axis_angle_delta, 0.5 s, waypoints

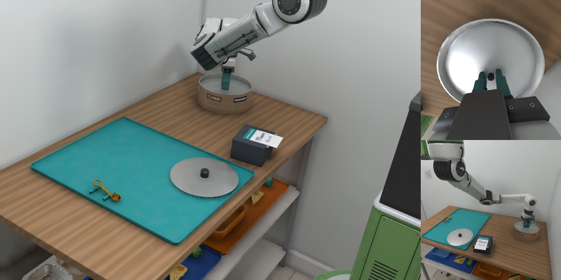R 725 -356 76, 0 0 -100, 56 -83 0, 24. Base. Camera -203 1237 893, 45 -74 -50, -82 -56 10

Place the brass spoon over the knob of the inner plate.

position: -0.8 4.7 3.3; rotation: -0.03 -0.02 -1.00 1.9; gripper: 2.7
base: 0.0 0.0 0.0
